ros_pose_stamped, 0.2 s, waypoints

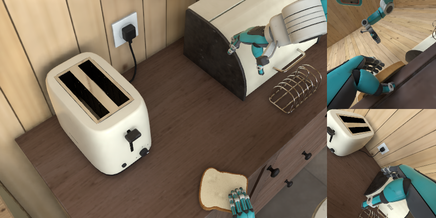R 356 30 1183, 0 0 -100, 100 0 0, 63, tips 10 -8 81, 14 69 82, 3 70 83, -8 70 80, -19 69 68. L 230 112 865, 88 -46 -14, -13 6 -99, 37, tips 10 -8 82, 14 -54 83, 3 -54 83, -8 -54 80, -18 -56 72. Camera 86 476 1688, 45 -39 -80, -66 -76 0
right_pose: {position: {x: 0.3555, y: 0.0302, z: 1.1829}, orientation: {x: 0.707, y: 0.707, z: -0.001, w: 0.000}}
right_gripper: {position: 0.0634}
right_thumb: {thumb_x: 0.0098, thumb_y: -0.0076, thumb_z: 0.0813}
right_index: {index_x: 0.0139, index_y: 0.0694, index_z: 0.0821}
right_middle: {middle_x: 0.0026, middle_y: 0.0698, middle_z: 0.0827}
right_ring: {ring_x: -0.0083, ring_y: 0.0701, ring_z: 0.0803}
right_little: {little_x: -0.0186, little_y: 0.0686, little_z: 0.0676}
left_pose: {position: {x: 0.2300, y: 0.1117, z: 0.8647}, orientation: {x: -0.392, y: 0.646, z: -0.561, w: 0.339}}
left_gripper: {position: 0.0366}
left_thumb: {thumb_x: 0.0099, thumb_y: -0.0076, thumb_z: 0.0819}
left_index: {index_x: 0.0139, index_y: -0.0544, index_z: 0.0827}
left_middle: {middle_x: 0.0030, middle_y: -0.0540, middle_z: 0.0825}
left_ring: {ring_x: -0.0083, ring_y: -0.0542, ring_z: 0.0801}
left_little: {little_x: -0.0184, little_y: -0.0559, little_z: 0.0724}

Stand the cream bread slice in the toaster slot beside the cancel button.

right_pose: {position: {x: 0.3557, y: 0.0301, z: 1.1828}, orientation: {x: 0.707, y: 0.707, z: -0.002, w: 0.000}}
left_pose: {position: {x: 0.2300, y: 0.1116, z: 0.8647}, orientation: {x: -0.391, y: 0.646, z: -0.561, w: 0.339}}
left_gripper: {position: 0.0335}
left_thumb: {thumb_x: 0.0103, thumb_y: -0.0122, thumb_z: 0.0824}
left_index: {index_x: 0.0138, index_y: -0.0524, index_z: 0.0831}
left_middle: {middle_x: 0.0031, middle_y: -0.0533, middle_z: 0.0832}
left_ring: {ring_x: -0.0082, ring_y: -0.0522, ring_z: 0.0801}
left_little: {little_x: -0.0188, little_y: -0.0544, little_z: 0.0724}
